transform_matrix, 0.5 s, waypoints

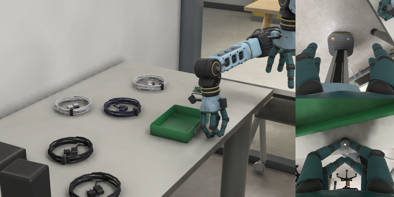R 456 -266 19, -12 17 -98, -80 -60 0, 18, tips 19 -16 130, 19 18 131, -19 6 127, -19 -6 126. L 343 -65 283, 0 0 -100, 0 -100 0, 112, tips 19 66 131, 19 -66 131, -19 -66 131, -19 66 131. Camera 1026 1110 743, -22 -90 -38, -97 23 1
right matrix: 0.583 -0.803 -0.124 0.456 -0.786 -0.596 0.165 -0.266 -0.207 0.001 -0.978 0.019; gripper: 0.018; thumb: 0.019 -0.016 0.130; index: 0.019 0.018 0.131; middle: -0.019 0.006 0.127; ring: -0.019 -0.006 0.126
left matrix: 1.000 0.001 -0.002 0.343 0.001 -1.000 0.002 -0.065 -0.002 -0.002 -1.000 0.283; gripper: 0.112; thumb: 0.019 0.066 0.131; index: 0.019 -0.066 0.131; middle: -0.019 -0.066 0.131; ring: -0.019 0.066 0.131

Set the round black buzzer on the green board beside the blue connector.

right matrix: 0.507 -0.855 -0.107 0.440 -0.837 -0.518 0.177 -0.314 -0.206 0.000 -0.978 0.065; gripper: 0.003; thumb: 0.019 -0.005 0.125; index: 0.019 -0.002 0.122; middle: -0.019 -0.001 0.123; ring: -0.019 0.001 0.123
left matrix: 1.000 0.001 -0.001 0.343 0.001 -1.000 0.001 -0.065 -0.001 -0.001 -1.000 0.283
